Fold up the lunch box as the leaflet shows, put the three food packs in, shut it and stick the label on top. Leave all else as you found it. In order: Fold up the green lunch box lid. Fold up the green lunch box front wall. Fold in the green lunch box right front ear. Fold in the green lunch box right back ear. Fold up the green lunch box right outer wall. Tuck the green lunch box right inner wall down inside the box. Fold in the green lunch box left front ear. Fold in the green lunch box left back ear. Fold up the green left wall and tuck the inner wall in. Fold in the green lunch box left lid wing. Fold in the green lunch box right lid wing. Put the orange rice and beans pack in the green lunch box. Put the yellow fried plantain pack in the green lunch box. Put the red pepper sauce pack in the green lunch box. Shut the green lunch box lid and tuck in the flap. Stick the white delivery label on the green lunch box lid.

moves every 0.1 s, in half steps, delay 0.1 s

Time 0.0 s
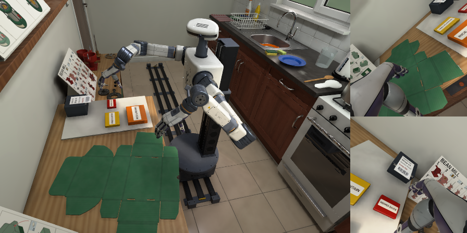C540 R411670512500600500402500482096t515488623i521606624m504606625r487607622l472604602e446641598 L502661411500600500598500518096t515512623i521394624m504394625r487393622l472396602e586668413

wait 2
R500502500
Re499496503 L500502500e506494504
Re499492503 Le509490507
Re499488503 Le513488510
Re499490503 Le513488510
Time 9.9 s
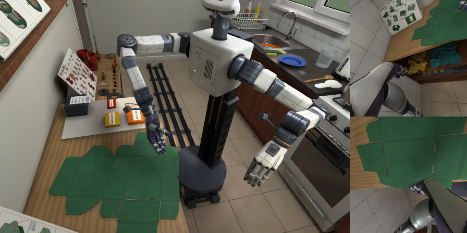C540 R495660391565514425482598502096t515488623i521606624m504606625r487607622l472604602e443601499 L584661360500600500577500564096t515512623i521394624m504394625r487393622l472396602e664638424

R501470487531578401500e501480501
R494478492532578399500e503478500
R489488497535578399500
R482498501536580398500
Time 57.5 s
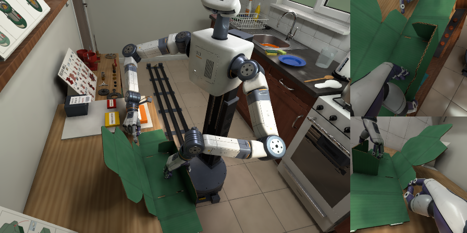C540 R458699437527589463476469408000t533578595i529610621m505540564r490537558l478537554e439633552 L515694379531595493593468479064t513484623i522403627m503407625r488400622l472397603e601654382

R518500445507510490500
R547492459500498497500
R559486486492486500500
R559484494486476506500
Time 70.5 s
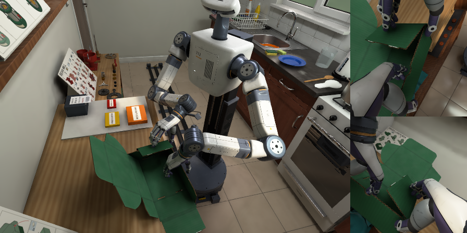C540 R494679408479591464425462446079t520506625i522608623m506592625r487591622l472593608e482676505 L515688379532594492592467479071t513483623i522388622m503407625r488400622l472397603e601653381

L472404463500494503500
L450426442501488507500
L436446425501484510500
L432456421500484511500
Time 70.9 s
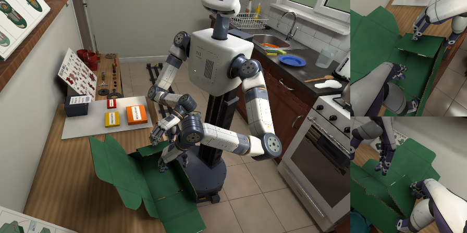C540 R494679408479591464425461446078t519507625i522608623m506590625r487591622l472593608e482676505 L506669368529596495595471486071t513483623i522387621m503407625r488400622l472397603e589646376

L430456420500484511500
L432458421500484511500
L430458420499484513500
L430456417499484513500
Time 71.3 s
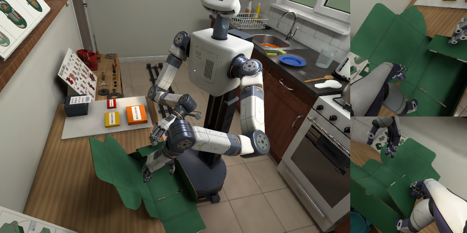C540 R494679408479591464425461446078t519507625i522608623m506590625r487591622l472593608e482676505 L494661354523597498597477495071t513483623i522387621m503407625r488400622l472397603e579641375

L432456418499484513500
L430458420499484513500
L432458421499484513500
L433458422499486513500
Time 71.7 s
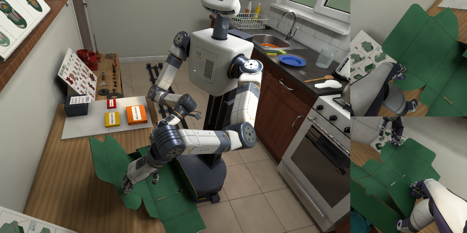C540 R494679408479591464425461446078t519507625i522608623m506590625r487591622l472593608e482676505 L478651336513599501599486508071t513483623i522387621m503407625r488400622l472397603e559628376

L440464429499488510500
L463480458497492506500
hold
hold
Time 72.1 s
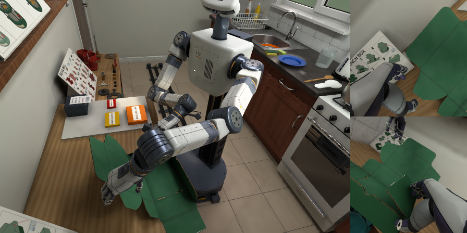C540 R494679408479591464425461446078t519507625i522608623m507590625r487591622l472593608e482676505 L470646327509600501599491514071t513483623i522387621m503407625r488400622l472397603e549617379

hold
hold
hold
L497504497
hold
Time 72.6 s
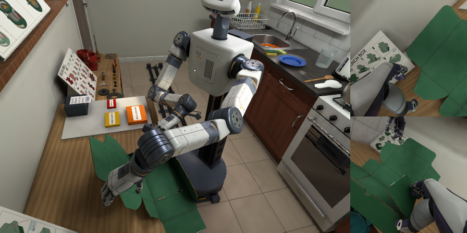C540 R494679408479591464425461446078t519507625i522608623m506590625r487591622l472593608e482676505 L470646327509600501599491514071t513483623i522387621m503407625r488400622l472397603e549617378

hold
hold
L493538504500498500500t502519501i499516504m501497500r500504500l500506503
L489572511500496500500t502521501i499513504m501493500r500499500l500503502
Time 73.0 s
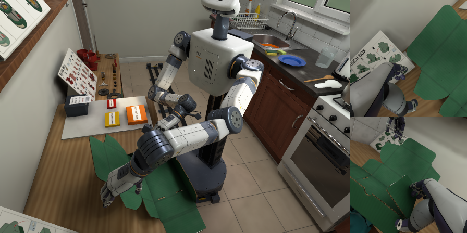C540 R494679408479591464425461446078t519507625i522608623m506590625r487591622l472593608e482676505 L470647327509600501599491514071t513484623i522388621m503407625r488400622l472397603e549618379

L506568520t502520501r500499500
L531528525500498500500
L555496530e578548479
L564482529
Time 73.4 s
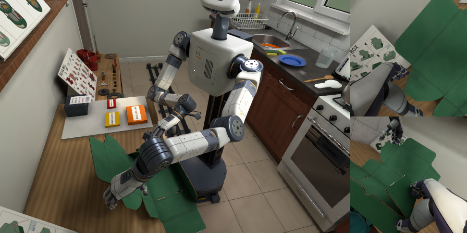C540 R494679408479591464425462446077t519507625i522608623m507590625r487591622l472593608e482676505 L472657331509600501598491516091t515506625i521400625m504400625r488399622l472401605e558630377

L564478529
L562480528
L564482530
L567484529
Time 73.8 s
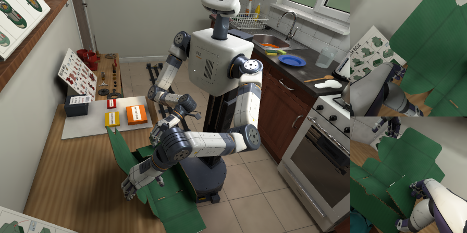C540 R494679408479591464425462446077t519507625i522608623m507590625r487591622l472593608e482676505 L484653337509600500598491516091t515506625i521400625m504400625r488399622l472401605e569634374

L567490529
Rt501491499m496502500 L562492525
Rt501487499m493503500 L540496517
Rt502485499m493505501
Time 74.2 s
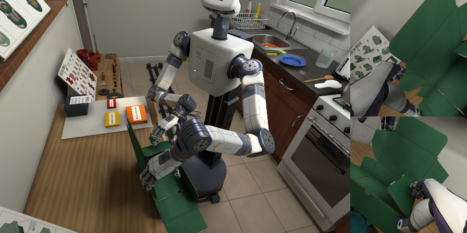C540 R494679408479591464425462446077t519507625i522608623m506589625r487591622l472593608e482676505 L497650343508600500598492516091t515506625i521400625m504400625r488399622l472401605e583637373

Rt501494500m494504501
Rt500503500m499501501
Rt499508501m504498501
Rt499504501i500501500m507500501 L501500499
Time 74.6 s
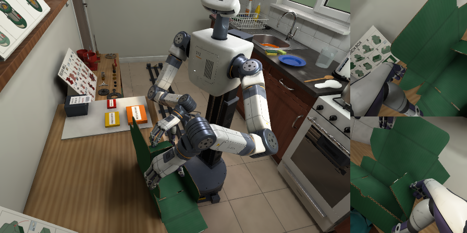C540 R494679408479591464425462446091t521495624i522608623m499594626r487591622l472593608e482676505 L499650344509600501598491516091t515506625i521400625m504400625r488399622l472401605e585638373

Rt499506500i500498500m507493499
Rt498509500m506490499
Rt497511499m505488499
Rt497511499i500507497m502487498
